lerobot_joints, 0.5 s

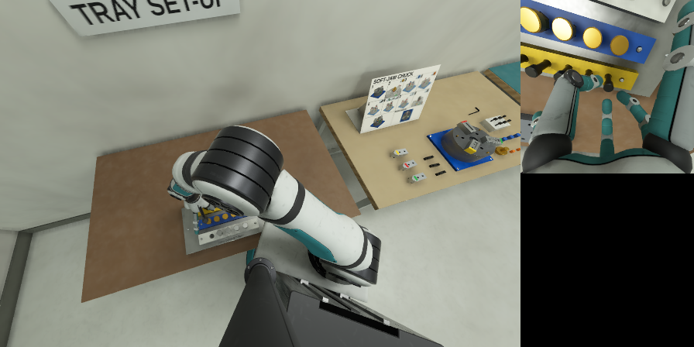R joints -85 41 107 0 32 1, 104 511 85, 0 0 -100, 11 99 0, 32, tips 0 -24 146, 112 -37 129, 14 19 146, -14 19 146, -113 -37 129. Torso joints 803. Base. Head 18 66. Camera -3 210 875, 39 12 -91, 30 -95 0
{"j1.pos": -85.0, "j2.pos": 41.1, "j3.pos": 106.9, "j4.pos": 0.1, "j5.pos": 31.8, "j6.pos": 1.1, "grip.pos": 20, "thumb_x.pos": 0.0, "thumb_y.pos": -24.4, "thumb_z.pos": 146.5, "index_x.pos": 112.3, "index_y.pos": -36.6, "index_z.pos": 129.5, "middle_x.pos": 14.3, "middle_y.pos": 19.5, "middle_z.pos": 146.3, "ring_x.pos": -14.3, "ring_y.pos": 19.2, "ring_z.pos": 146.1, "little_x.pos": -112.7, "little_y.pos": -36.5, "little_z.pos": 129.1, "t1.pos": 802.7, "forward.pos": 0.0, "left.pos": 0.0, "turn_left.pos": 0.0, "pan.pos": 17.6, "tilt.pos": 65.7}

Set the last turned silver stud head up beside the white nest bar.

{"j1.pos": -72.8, "j2.pos": 39.3, "j3.pos": 105.9, "j4.pos": 0.3, "j5.pos": 34.6, "j6.pos": -1.3, "grip.pos": 22, "thumb_x.pos": 0.0, "thumb_y.pos": -25.7, "thumb_z.pos": 146.4, "index_x.pos": 112.6, "index_y.pos": -36.5, "index_z.pos": 129.2, "middle_x.pos": 14.6, "middle_y.pos": 20.2, "middle_z.pos": 146.4, "ring_x.pos": -15.0, "ring_y.pos": 19.8, "ring_z.pos": 146.2, "little_x.pos": -112.3, "little_y.pos": -36.4, "little_z.pos": 129.3, "t1.pos": 802.6, "forward.pos": 0.1, "left.pos": 0.0, "turn_left.pos": 0.0, "pan.pos": 17.5, "tilt.pos": 65.7}
